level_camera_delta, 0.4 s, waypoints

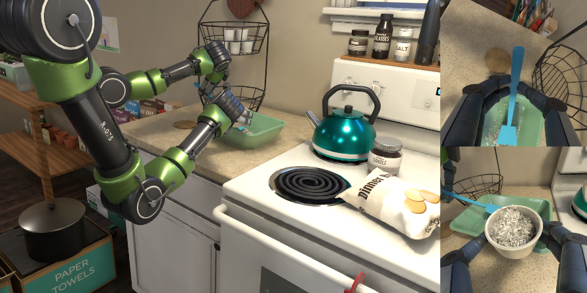R 51 377 1152, 42 42 80, 89 -1 -46, 72, tips 0 -44 145, 12 46 147, -12 44 146. L -41 352 1350, -32 81 49, 54 -27 80, 7, tips 0 13 145, 12 -11 145, -12 -11 146. Camera 1406, 1 39 92, 100 -1 0

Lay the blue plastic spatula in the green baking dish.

R500499500500500500485t500530493i500473496m500474496 L549542465478515483493t500476488i500521490m500522489
